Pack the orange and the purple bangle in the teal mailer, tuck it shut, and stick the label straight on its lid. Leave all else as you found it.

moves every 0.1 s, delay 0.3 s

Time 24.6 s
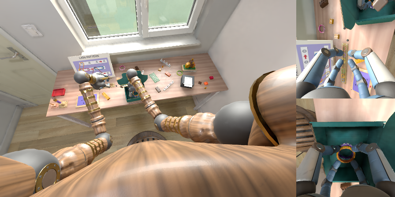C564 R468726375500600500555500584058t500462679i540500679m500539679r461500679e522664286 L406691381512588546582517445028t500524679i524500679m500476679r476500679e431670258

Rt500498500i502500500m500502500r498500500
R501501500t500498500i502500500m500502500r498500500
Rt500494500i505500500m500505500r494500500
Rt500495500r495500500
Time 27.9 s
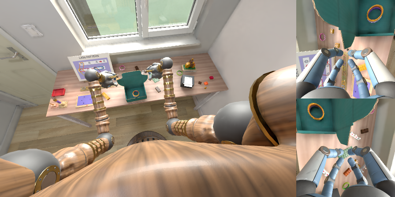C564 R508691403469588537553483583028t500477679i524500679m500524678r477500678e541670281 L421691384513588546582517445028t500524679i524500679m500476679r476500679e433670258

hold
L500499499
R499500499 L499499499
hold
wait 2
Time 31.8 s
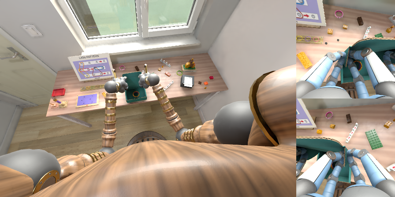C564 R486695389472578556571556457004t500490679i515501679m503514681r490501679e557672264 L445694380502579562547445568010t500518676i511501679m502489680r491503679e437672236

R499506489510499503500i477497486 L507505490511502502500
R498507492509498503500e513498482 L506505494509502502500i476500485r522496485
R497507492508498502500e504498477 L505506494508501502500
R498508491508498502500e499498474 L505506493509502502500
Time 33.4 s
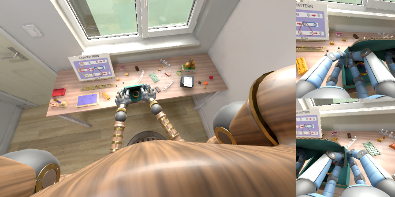C564 R490704377465531588570572502002t500490679i514500679m504512680r491501678e565666226 L446705368495532595564429528007t500516675i511501679m502489679r491503679e447666199

Lr523494484
Lt500495497
hold
hold
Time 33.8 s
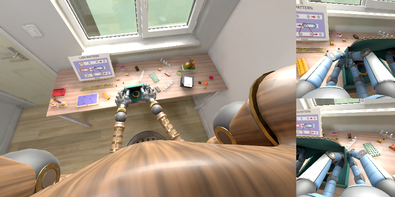C564 R490704377465531588570572502002t500491679i514501679m504512680r491501678e565666226 L446704368495532595565429527007t500516675i511501679m502489679r491503679e446666198

R500499499500500500500
hold
Rt500516489i478495485m497480488r520500486 Lr523493484
Li477499484m498522485
Rm496481488
Rr519500486 Li477500484m498521485
Rt500515489i478494486r519501486 Lt500496498
Ri479494486m496482489 Li478500485r522492485
R500500499t500511492i484495490m497487492r514501491 Lt500494496m498520486
R500502499t500502498i495497497m498497498r503503498 Li477499485m498520487
R499503499t500497500i502499500m499502500r496503500 Lm498521487r523492484
R499503499t500497500i502499500m498503500r495504500
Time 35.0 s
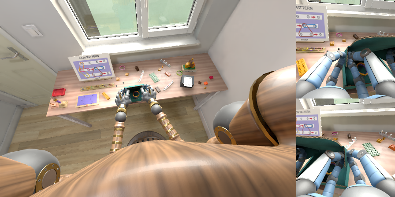C564 R490704377465531588570571502003t500490678i513500678m503512680r490501677e565666226 L446705368495532595565429527007t500516675i511501678m502490679r491503678e446666198

R499502499499499499500t500497500i502499500m498503500r496503500
Rt500497500i502500499m498503500r497501500 Lt500494497i476499485m499522487
R500499500500500500500t500494500i505500499m498506500r495499500
Rt500490501i511500500m497512500r490498501
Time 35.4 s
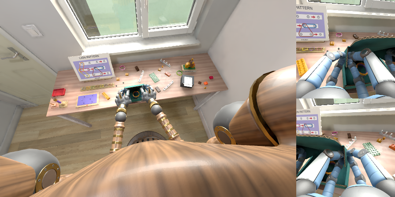C564 R490705377465531588570571502009t500486678i517500679m504515679r486503678e565666226 L446705368495532595565429527007t500516674i511501678m502489679r491503678e446666199

Rt500486500i516500500m496518499r485498501 Lm499522486r523493484
Rt500489501i511500501m497513500
Rt500493501i504500501m499506500
Rt500496501m500500501r497499501
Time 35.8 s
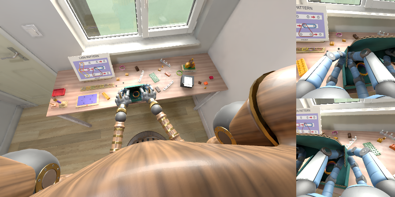C564 R490705377465532588570571502027t500477678i524500678m501523679r479502678e565666226 L446705368495532595565429527007t500516675i511501679m502490679r491503678e446666198

R500499499e496500498
R500500498i499500500m501498500e495499496
R501500498r501499500e496499496
R501500498e496499496
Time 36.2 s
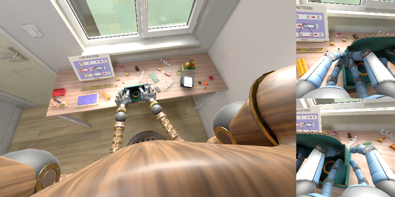C564 R490705377465532588570571502043t500470678i532500679m499532679r469501679e565666226 L446704368495532595565429527007t500516675i512501679m502490679r491503678e446666199

R502501498t500501500e496499496
R502502497e497499495
R502502495e497498494
R503502490499500499500e499497491 Li475499484
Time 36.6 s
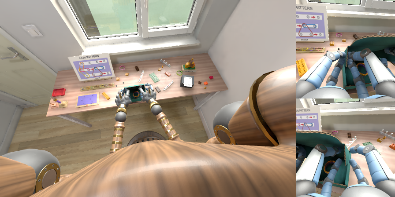C564 R490705377465532588570571502044t500468679i531500679m500531679r469500679e563666224 L446704368495532595565429527007t500516675i512501679m502490679r491503678e446666199

R504502485497499499500e501495487 Lm500521486
R507498475494498497500e507492481
R509492467491497495500e516489478
R509486465488496494500e522490483
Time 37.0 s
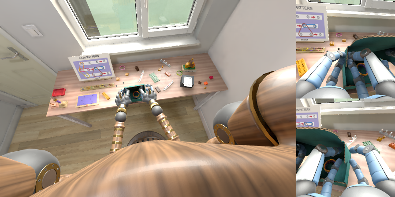C564 R491706374465533588571571502042t500469679i531500679m500531679r469500679e562665221 L446704368495532595565429527006t500516675i511501679m502490679r491503678e446666198

R508479469487496493500t500497500i503500500m500503500r497500500e522493492
R506472476486496493500t500492500i508500500m500508500r492500500e517498502 Lm500521487
R503465483486496493500
R495461489486495492500
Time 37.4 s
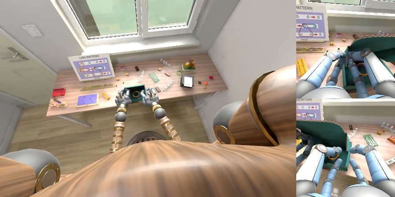C564 R495703360464549580576565495042t500469679i531500679m500531679r469500679e571660213 L446704368495532595565429527006t500516675i511501679m503490679r491503678e446666199

R487460495485495492500
R481463499486496493500
R477466503488497494500
R476471510490498494500
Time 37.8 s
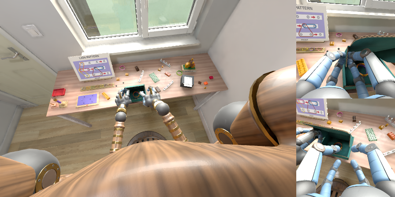C564 R494688352465568565583554488058t500461679i538500679m500538679r462500679e569665222 L446704368495532595565429527006t500516675i512501679m503490679r491503678e446666199

R477476519491498495500 Li475499484
R476479526492498496500
R474483530492498496500
R471488530492497496500
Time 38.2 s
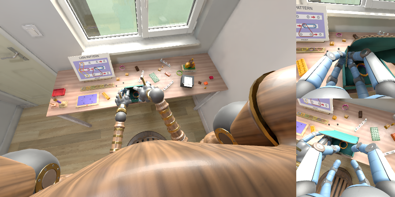C564 R484675354469580551588544484058t500461679i539500679m500539679r462500679e557672249 L446704368495532595565429527006t500516675i512502679m503490679r492503678e446666199

R472493526493497497500
R476496520494498497500
R485498513495499498500 Lm500520487
R493500508
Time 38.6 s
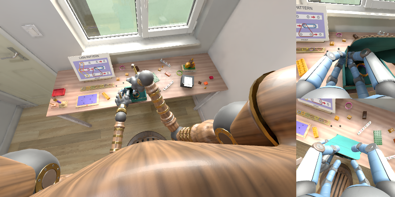C564 R473670366473587540592536483058t500461679i539500679m500539679r462500679e544671277 L446704368495532595565429527006t500516675i512502679m503490679r492503678e446666198

R498501503499500500500
R500500500
hold
hold
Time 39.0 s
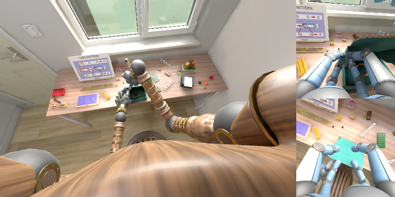C564 R467670372475591534593533482058t500461679i539500679m500539679r462500679e540668286 L446704367495532595565429527006t500516675i512502679m503490679r492503678e447666198

R501503494500502500500
R502506489500505500500 Lt500495497i480500488m500516491r518496489
R502506489 Lt500498499i493500496m500505497r506498496
R501506492 L500501499t500501500i501500500m500499500r499500500
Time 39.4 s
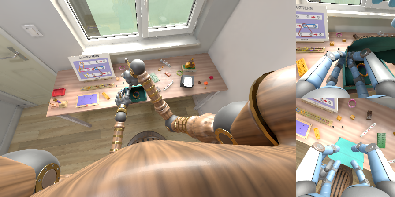C564 R467670372475591534593533481058t500461679i539500679m500539679r462500679e540669285 L446704367495532595565429527006t500516675i512502679m503490679r492503678e446666198

R501504494 L500501498t500501500i501500500m500499500e505499500
R501503495 L500501498t500502500i501500500m500498500r498499500e507499500
R501502496 L500501498i501500499m500498499r498499499
R501501497 L500501497t500506500i507499499m499494499r493499499
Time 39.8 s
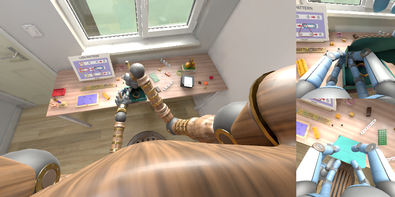C564 R467673368476591535592533477058t500461679i539500679m500539679r462500679e542670281 L446705368495532595565429527010t500518675i513502679m503488680r490504679e447666198

R501501497m499501500 L500501496t500514502i518499499m498483500r479497500
R501501497 L500501494t500514503m498483500
L501502490498500500500i510499500r487498501
L501501485496501499500t500502501i503499501m499495500r496499501
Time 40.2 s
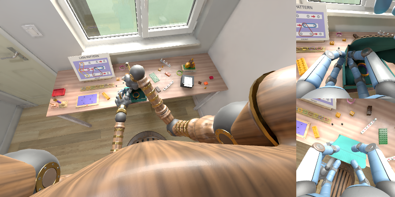C564 R468674367476591535592532478057t500461679i539500679m501538679r462500679e542670280 L446706366495532595565429527019t500522676i518501678m502484679r485503678e448665197

L498499477491502498500t500498501
Rm499502501r499500500 L493495472487503498500t500497500
L482492479486504497500t500498500
L471491490485504497500
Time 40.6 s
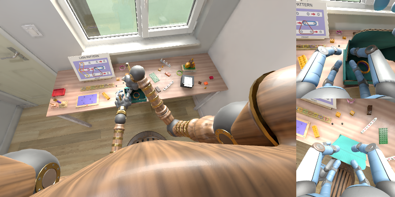C564 R468674366476591535592532478057t500461679i539500679m500538678r462500679e542670279 L446707361497537593565430530044t500533678i531500679m501470679r469500679e445664192

L465491500485504495500e472508520
Rm499501500 L465493506485504493500t500503500i503500500m500496500r497500500e480511529
Rr501500500 L473495516487503489500t500507500i507500500m500493500r493500500e490514541
L482497526489502486500
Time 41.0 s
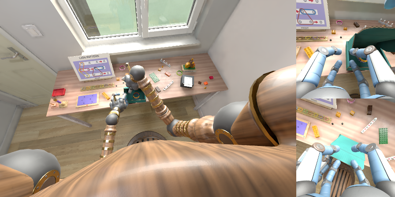C564 R468674366476591535592532478058t500461679i539500679m500539679r461500679e542670280 L437704354504556583564435541042t500531679i531500679m500470679r469500679e432664193

Rm499501500 L488499534490502485500
R501500499 L490500538490502485500
L493500539490502485500
L498499538490502485500
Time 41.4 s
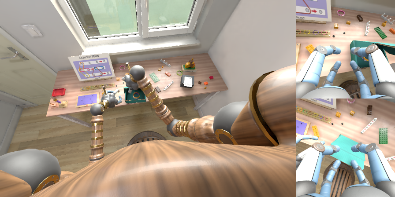C564 R468674366477591535592532478058t500461679i539500679m500539679r461500679e542670280 L427704362519568571554433551055t500538679i537500679m500463679r463500679e431670214

L503499538490502485500
L507500539490502485500
Rr500501500 L512501540490502485500
L514502541490502485500
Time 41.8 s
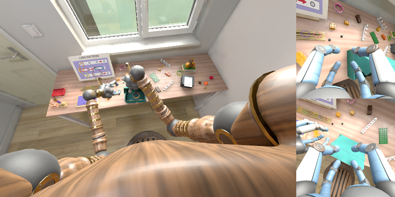C564 R468674366477591535592532478058t500461679i539500679m500539679r461500679e542670279 L425704376536571560541430558056t500538679i538500679m500463679r462500679e433672237

L518505542490502486500
L522510542490502486500
L528513539491502487500
L533515533492501489500
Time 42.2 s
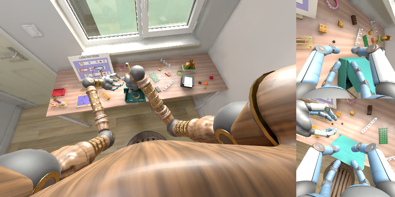C564 R468674366477591535592532478058t500461679i539500679m500539679r461500679e542670279 L431705396557568546525432569056t500538679i538500679m500463679r462500679e434666272

Rm499500500 L540514521494500492500
L545512511496500494500
L548511506497500495500
L547511505498500496500
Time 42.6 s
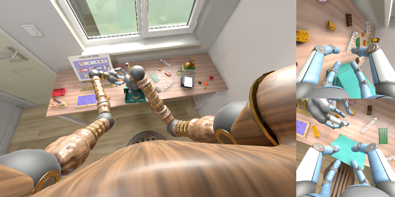C564 R468674365477591535592532477058t500461679i539500679m500539679r461500679e543670278 L445711412572560535514438577056t500538679i538500679m500463679r462500679e434656291

Rm499501501r500499500 L539510503499500498500
L529508502
L520507498
L515506495500500500500
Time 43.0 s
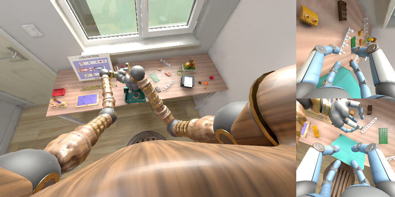C564 R468674365477591535592532478058t500461679i539500679m500538679r461501679e542670278 L465716415577556531510441580056t500538679i538500679m500463679r462500679e439654295

L508504496
hold
hold
Rm500501500
